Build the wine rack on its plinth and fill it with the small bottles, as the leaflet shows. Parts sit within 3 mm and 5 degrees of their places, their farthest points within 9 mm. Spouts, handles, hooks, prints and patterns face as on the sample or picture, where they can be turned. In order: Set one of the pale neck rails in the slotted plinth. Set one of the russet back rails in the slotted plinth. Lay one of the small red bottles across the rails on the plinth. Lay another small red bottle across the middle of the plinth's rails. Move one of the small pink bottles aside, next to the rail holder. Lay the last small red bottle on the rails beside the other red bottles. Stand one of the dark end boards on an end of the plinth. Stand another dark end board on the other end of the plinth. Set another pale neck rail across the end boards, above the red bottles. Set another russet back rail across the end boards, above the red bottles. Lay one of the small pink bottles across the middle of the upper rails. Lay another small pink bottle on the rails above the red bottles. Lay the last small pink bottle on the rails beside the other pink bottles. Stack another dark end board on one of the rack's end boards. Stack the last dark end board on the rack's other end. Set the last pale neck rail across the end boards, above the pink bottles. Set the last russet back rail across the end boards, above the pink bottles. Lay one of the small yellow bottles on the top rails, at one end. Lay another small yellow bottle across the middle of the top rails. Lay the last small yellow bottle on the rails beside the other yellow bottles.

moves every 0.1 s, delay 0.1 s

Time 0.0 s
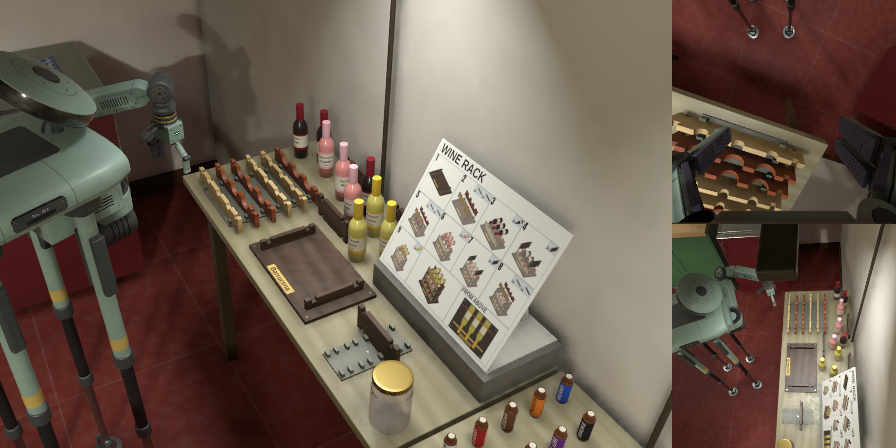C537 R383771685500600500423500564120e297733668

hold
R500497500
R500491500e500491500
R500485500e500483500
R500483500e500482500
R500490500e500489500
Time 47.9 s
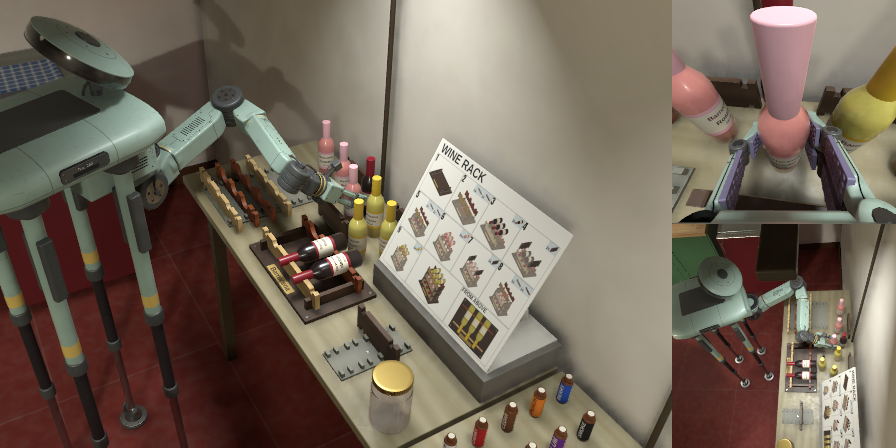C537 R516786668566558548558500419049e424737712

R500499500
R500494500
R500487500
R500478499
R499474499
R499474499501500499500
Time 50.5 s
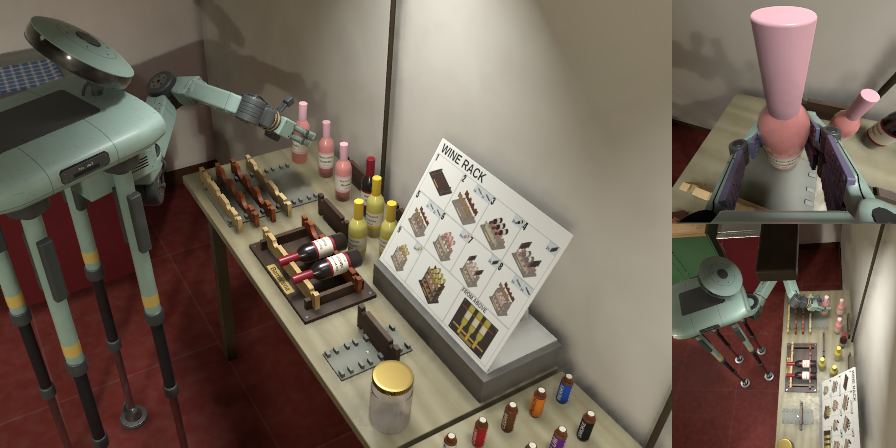C537 R476760716552562559573504431049e370737731

R495510557501497497500
R496512557501497497500
R498514556501498497500
R499517551501498497500
R499517543500498497500
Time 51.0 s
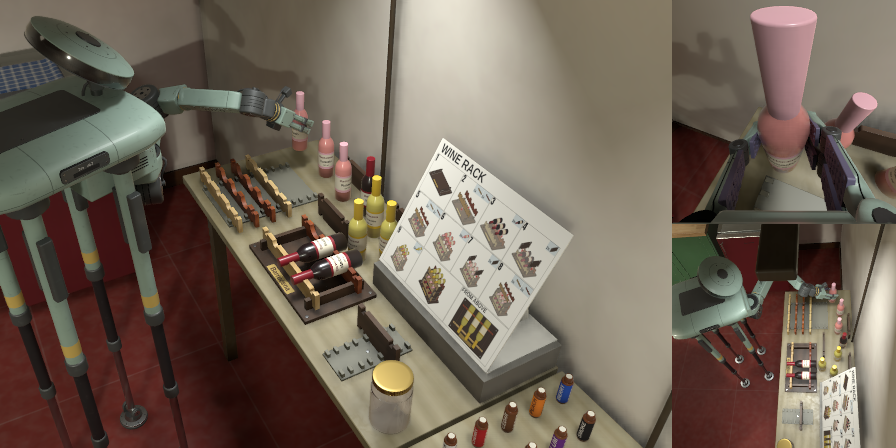C537 R474768747552559562576501435049e356749732

R499519531
R500520518
R500522508
R500522501501500499500
R500518498
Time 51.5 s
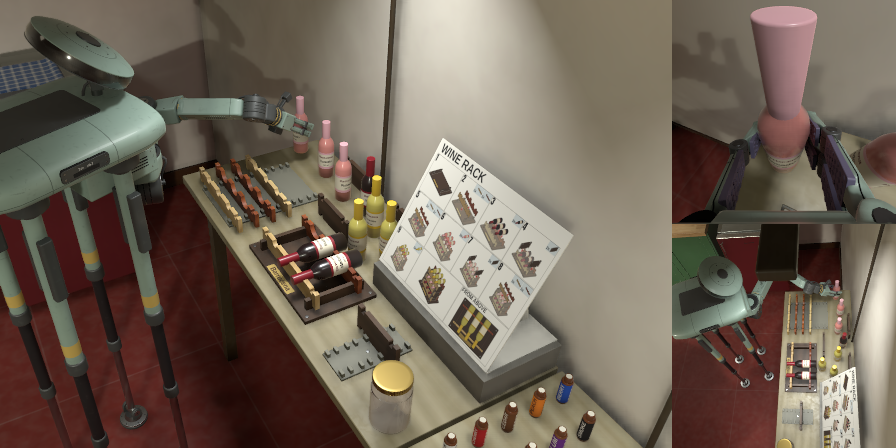C537 R473780757552557563577500436049e353758732

R500514498500500500500
R500509499
R500507499
R500503499
hold
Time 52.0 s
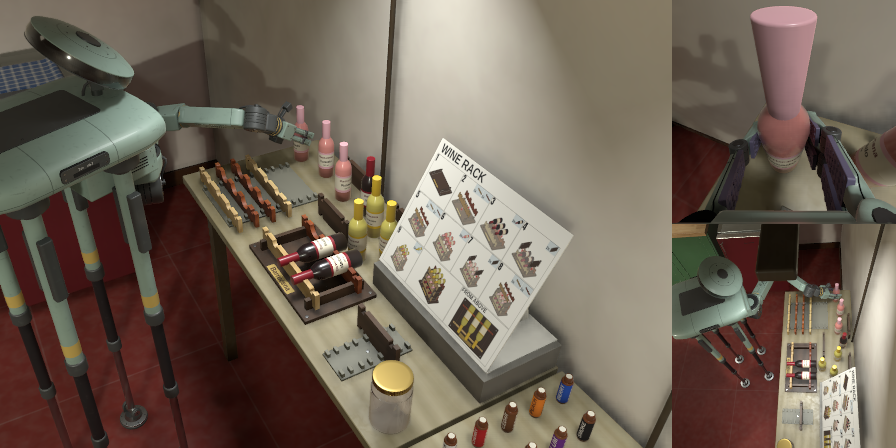C537 R473786756552557563577500436049e353761733

hold
R500500500500500500510
R499498499
R498492498
R496484496e499488499
R495475494e496483499
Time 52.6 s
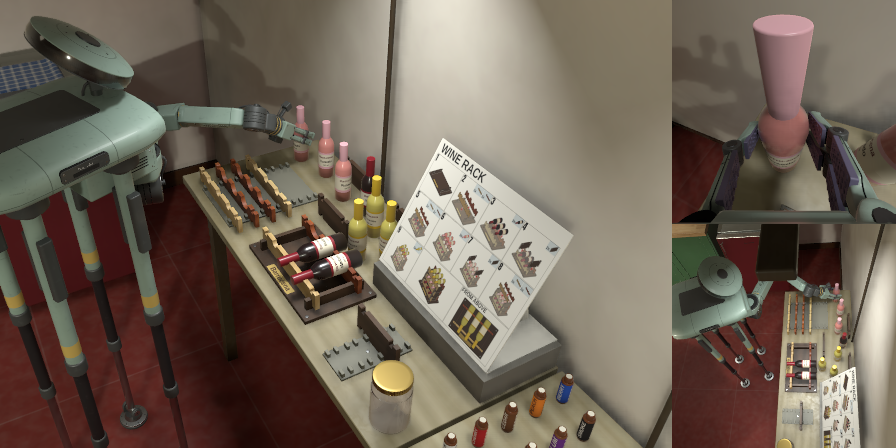C537 R473783756552557563577500436059e352759732

R493469491500500500514e497480498
R493470487
R494474482500501500500
R496478470500503500500
R498482456501505500500
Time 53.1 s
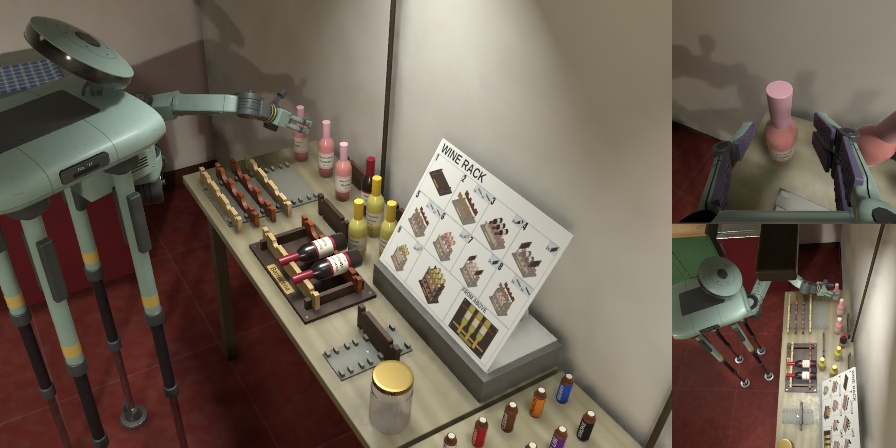C537 R470768748553557562576500435073e351750731

R502487447501506500500
R506490442501507500500
R512495440500509501500
R518498440500510501500
R524501443499510500500
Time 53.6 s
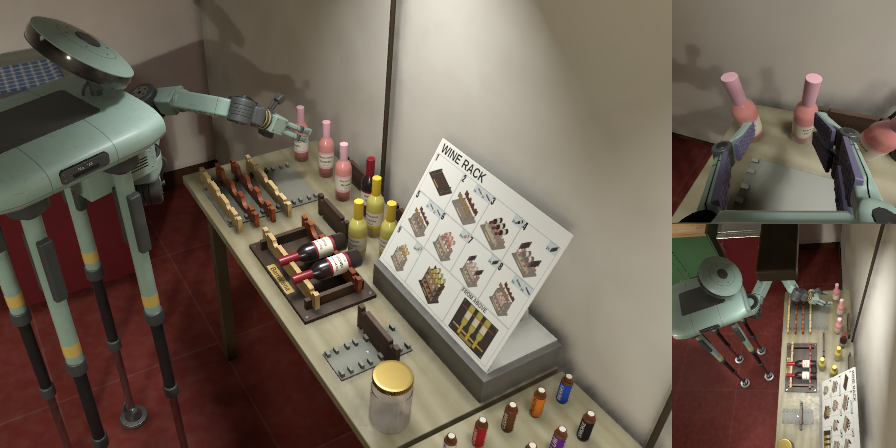C537 R474763719561557556567501425073e363743732

R528503443499511500500
R529504446499511500500e544489495
R530504445499512500500e545491493
R531504446499513500500
R532505449500512500500
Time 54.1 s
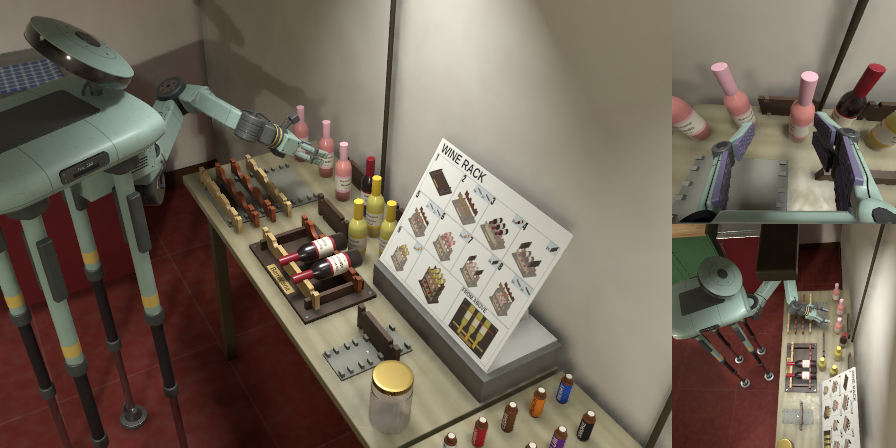C537 R489764689571557541550501414073e387739730

R532507457500511500500
R531509465499509500500
R526510478499506500500
R520509489499504500500
R511506497
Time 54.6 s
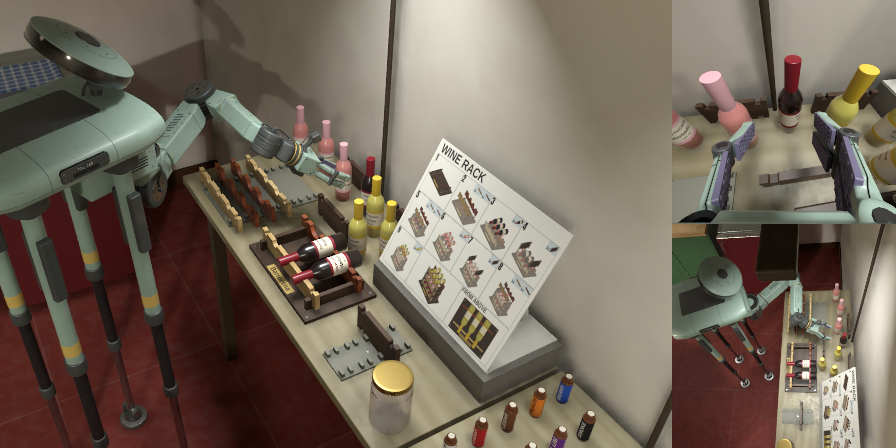C537 R505769671576558530536500407073e405740725

R503502500500501499500
hold
hold
R506505503
R514511506
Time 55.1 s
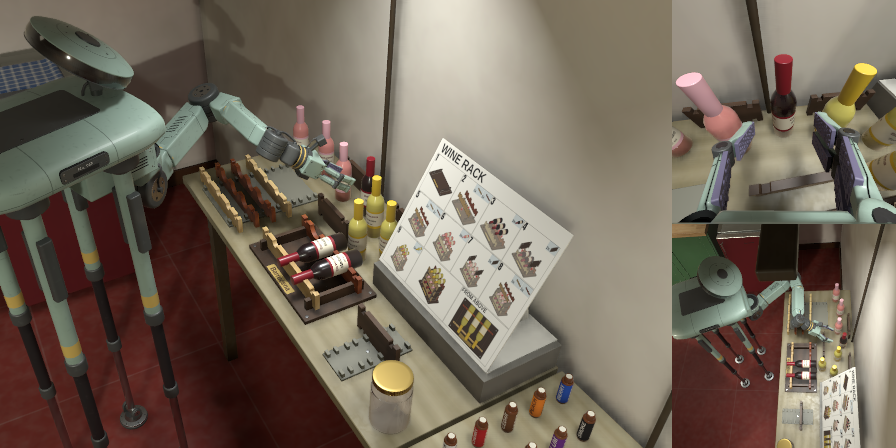C537 R507770671577557529535500406073e405741725

R522516508
R527520510
R529522510
R528521510500500500487
R523517509
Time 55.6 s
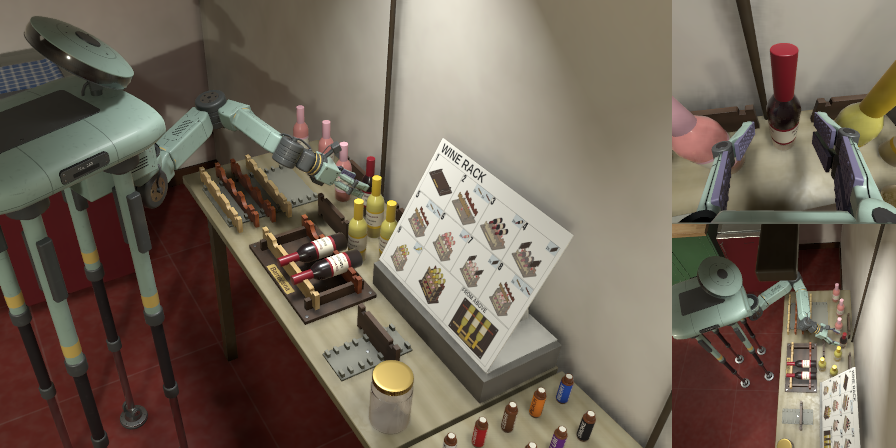C537 R520780676577557529535500406073e411748723

R518513507
R513510505
R510507503
R505503501
hold
